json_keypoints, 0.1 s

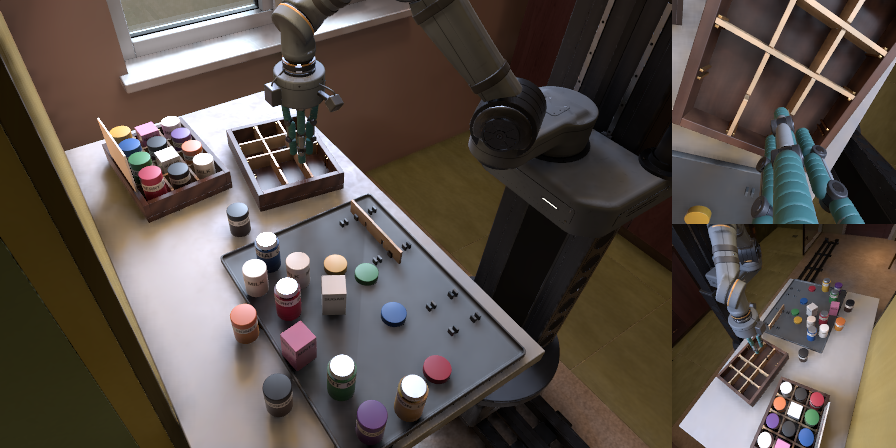R 426 -332 83, 1 -1 -100, -46 -89 0, 25. Camera 853 464 779, -38 -58 -72, -84 53 2
{"arm": {"points": [424.9, -331.0, 203.4, 436.0, -312.0, 83.4, 415.4, -351.7, 83.5]}}

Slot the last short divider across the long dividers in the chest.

{"arm": {"points": [420.4, -297.3, 204.4, 433.5, -279.7, 84.4, 406.9, -315.6, 84.5]}}
